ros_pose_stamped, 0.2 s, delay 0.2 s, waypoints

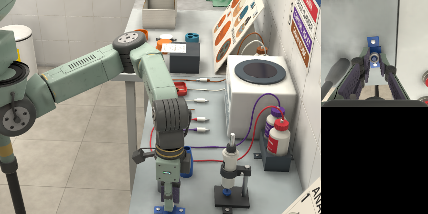R 658 -114 35, 0 0 -100, 1 -100 0, 18. Base. Camera 769 -941 824, -13 84 -53, 99 16 0
pose: {position: {x: 0.6582, y: -0.1145, z: 0.0354}, orientation: {x: -1.000, y: -0.003, z: -0.002, w: 0.000}}
gripper: {position: 0.0182}
base: {forward: 0.0000, left: 0.0000, turn_left: 0.000}

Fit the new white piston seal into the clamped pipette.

pose: {position: {x: 0.6582, y: -0.1145, z: 0.0453}, orientation: {x: -1.000, y: -0.003, z: -0.003, w: 0.000}}
gripper: {position: 0.0084}
base: {forward: -0.0001, left: -0.0001, turn_left: 0.000}
